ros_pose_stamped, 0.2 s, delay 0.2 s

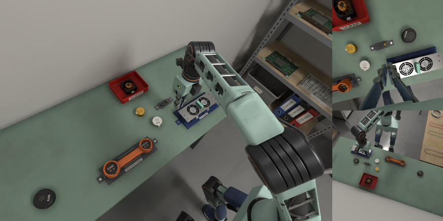R 554 -83 88, 2 0 -100, -12 -99 0, 8. Base. Camera 366 335 722, 27 -47 -84, -71 -68 15
pose: {position: {x: 0.5539, y: -0.0834, z: 0.0876}, orientation: {x: 0.998, y: -0.059, z: 0.008, w: 0.001}}
gripper: {position: 0.0077}
base: {forward: 0.0000, left: 0.0000, turn_left: 0.000}

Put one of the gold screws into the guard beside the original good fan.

pose: {position: {x: 0.5148, y: -0.0904, z: 0.0753}, orientation: {x: 0.998, y: -0.059, z: 0.002, w: 0.003}}
gripper: {position: 0.0005}
